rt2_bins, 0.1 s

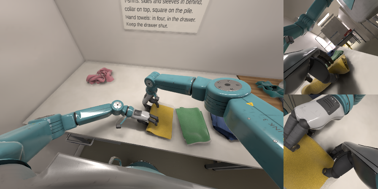R 481 -6 858, 0 -58 -82, 0 82 -58, 38, tips 15 20 124, 21 73 125, 4 74 125. L 365 -5 857, -1 -60 -80, 0 80 -60, 38, tips 15 -20 124, 22 -73 125, 4 -73 125. Base. Head 10 50. Camera 132 13 1395, 63 11 -77, 18 -98 0

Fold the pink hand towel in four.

0 128 133 130 128 128 128 154 128 128 128 128 128 128 128 128 128 128 133 130 128 128 128 155 128 128 128 128 128 128 128 128 128 128 128 128 128 128
